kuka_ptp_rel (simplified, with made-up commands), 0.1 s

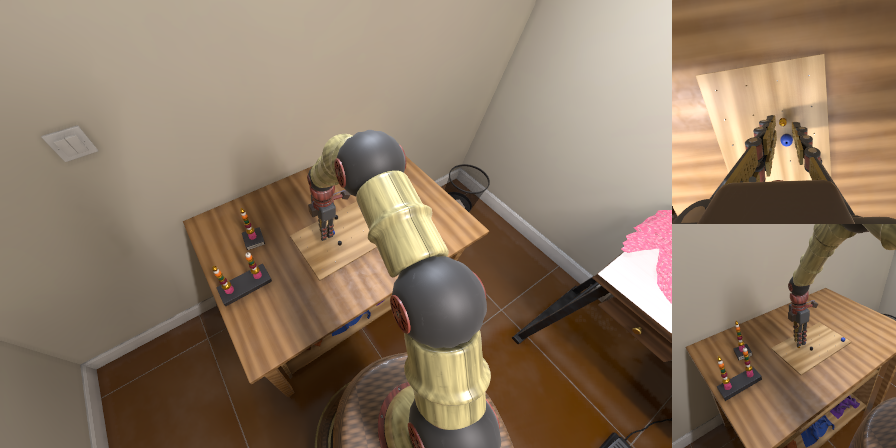R joints -9 38 33 71 0 38 -97, 675 104 55, 0 0 -100, 96 28 0, 26. Torso joints 256. Base. Camera 52 180 977, 57 -11 -81, -18 -98 0

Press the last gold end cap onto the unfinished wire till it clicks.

PTP_REL {A1 -0.10, A2 0.12, A3 0.06, A4 -0.04, A5 0.00, A6 -0.14, A7 0.11}
